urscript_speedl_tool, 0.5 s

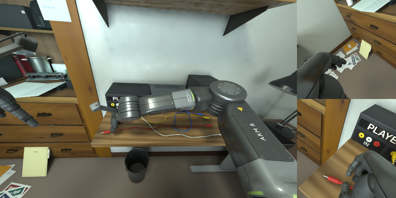R -156 377 339, -33 94 -10, -28 0 96, 5, tips 17 33 106, 18 63 108, 6 43 74, -10 41 66, -21 39 60. L -343 201 197, 3 98 17, 98 0 -18, 96, tips 15 12 123, 21 -106 124, 4 -106 125, -13 -107 122, -28 -104 102. Base. Head -20 22. Camera 405, 3 51 86, 100 -6 0

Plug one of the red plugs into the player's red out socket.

speedl(in_tool([0.021, 0.002, 0.069, -0.01, -0.01, -0.01]), a=5) # right
rq_move(240) # right
set_thumb([0.000, 0.000, 0.000]) # right
set_index([0.000, 0.000, 0.000]) # right
set_middle([0.000, 0.000, 0.000]) # right
set_ring([0.000, 0.000, 0.000]) # right
set_little([0.000, 0.000, 0.000]) # right
speedl(in_tool([0.000, -0.001, 0.000, 0.00, 0.00, 0.00]), a=5) # left
rq_move(0) # left
set_thumb([0.000, 0.000, 0.000]) # left
set_index([0.000, 0.000, 0.000]) # left
set_middle([0.000, 0.000, 0.000]) # left
set_ring([0.000, 0.000, 0.000]) # left
set_little([0.000, 0.000, 0.000]) # left
set_base([0.000, 0.000, 0.000])
set_head([0.00, 0.00])
